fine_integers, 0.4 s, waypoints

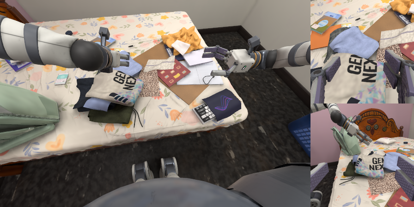R 430 -267 304, 19 98 -7, 97 -20 -10, 120. L 542 99 275, 75 -7 -65, -21 -97 -13, 84. Camera 130 -10 593, 46 -7 -89, -16 -99 0
43043,-26742,30440,-14480,-10713,-12359,11996,54226,9856,27489,-28016,3801,-12937,8403

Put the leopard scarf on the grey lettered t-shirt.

43029,-26750,30441,-14460,-10708,-12358,12000,52158,-1254,17003,-30192,2584,-8375,7998
